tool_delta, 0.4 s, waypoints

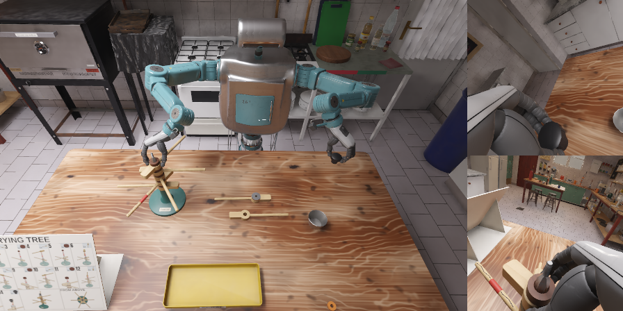R -304 715 637, -7 90 -43, -99 0 17, 44, tips 15 18 125, 21 76 126, 4 77 125. L 403 687 647, 0 100 0, -81 0 59, 32, tips 16 -22 124, 21 -71 126, 4 -69 125. Base. Camera 979, 0 73 69, 100 0 0

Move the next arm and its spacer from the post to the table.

R500500500500500500480t500501499i500497500m500492500 L500500500500500500485t502480495i498514496m500505499 B500500500
